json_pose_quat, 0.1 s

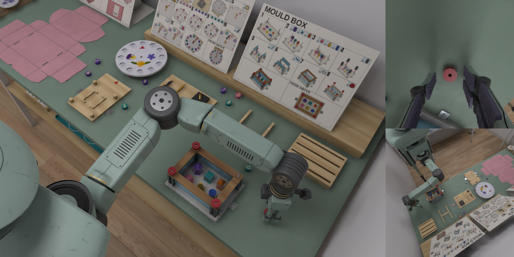R 576 -392 40, 0 1 -100, -92 -38 0, 47. Base. Camera 133 -368 987, 51 28 -81, 48 -88 0
{"arm": {"position": [0.576, -0.392, 0.040], "rotation": [0.003, -0.832, 0.555, 0.002], "gripper": 0.047}, "base": [0.000, 0.000, 0.000]}

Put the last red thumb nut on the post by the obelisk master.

{"arm": {"position": [0.576, -0.392, 0.024], "rotation": [0.001, -0.837, 0.547, -0.002]}}
